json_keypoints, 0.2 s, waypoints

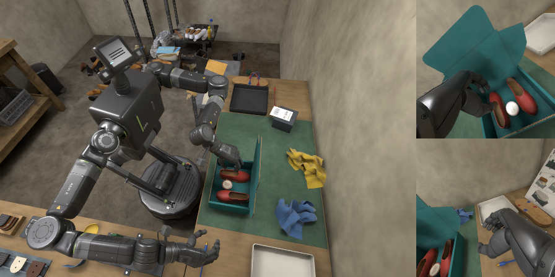R 519 -385 191, 27 74 -61, 94 -34 0, 40, tips 15 20 124, 21 74 125, 4 75 125, -13 75 122, -27 77 109. L 509 -92 183, 8 -1 -100, -99 -14 -8, 30, tips 15 -24 125, 24 -70 125, 6 -69 126, -10 -40 67, -21 -39 59. Base. Camera 596 -494 981, -24 53 -81, 94 34 -5
{"right": {"points": [486.1, -474.0, 264.6, 490.6, -374.6, 191.1, 546.9, -395.2, 191.0], "thumb": [15.2, 19.6, 123.9], "index": [20.9, 74.5, 125.2], "middle": [3.8, 74.5, 125.1], "ring": [-12.6, 75.2, 121.5], "little": [-27.3, 77.2, 109.1]}, "left": {"points": [499.2, -90.8, 303.0, 484.1, -96.1, 181.5, 533.2, -88.9, 185.3], "thumb": [14.8, -24.4, 124.7], "index": [24.0, -69.5, 125.4], "middle": [6.2, -68.9, 125.5], "ring": [-9.6, -40.2, 66.7], "little": [-21.4, -39.4, 59.4]}, "base": [0.0, 0.0, 0.000]}

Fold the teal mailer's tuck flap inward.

{"right": {"points": [486.1, -474.3, 264.5, 490.4, -374.9, 191.0, 547.0, -395.7, 190.9], "thumb": [15.3, 19.2, 123.9], "index": [20.9, 74.9, 125.1], "middle": [3.8, 74.7, 125.1], "ring": [-12.7, 75.0, 121.5], "little": [-27.3, 77.6, 109.6]}, "left": {"points": [499.4, -75.0, 354.9, 494.4, -85.6, 233.3, 538.8, -79.2, 239.4], "thumb": [14.8, -26.4, 123.7], "index": [24.0, -66.7, 125.4], "middle": [6.2, -66.9, 124.5], "ring": [-9.7, -40.2, 66.5], "little": [-21.6, -39.4, 58.9]}, "base": [0.0, 0.3, 0.000]}
